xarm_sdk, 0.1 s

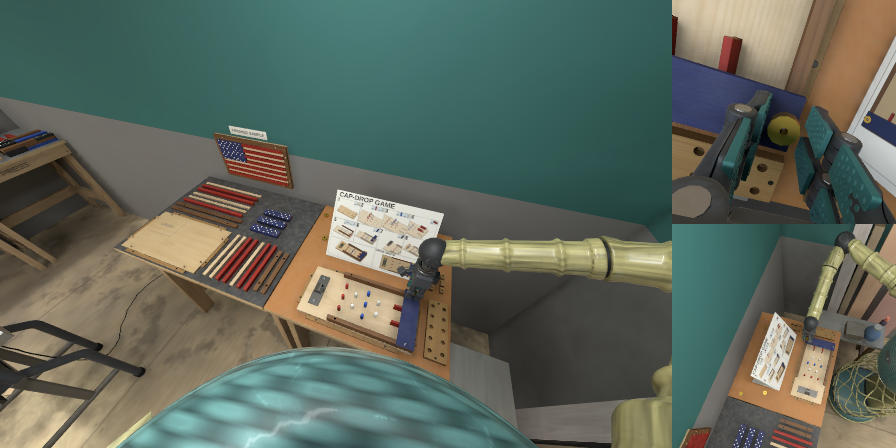R 565 -207 927, 0 0 -100, 98 -18 0, 33. Base. Camera 130 12 1685, 69 11 -72, 16 -99 0
arm.set_servo_cartesian([564.7, -206.6, 926.7, -180.0, -0.1, 79.7])
arm.set_gripper_position(253)
base.move(0.0, 0.0, 0.0)

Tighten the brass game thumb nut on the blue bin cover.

arm.set_servo_cartesian([564.9, -207.1, 926.4, -180.0, -0.1, 105.2])
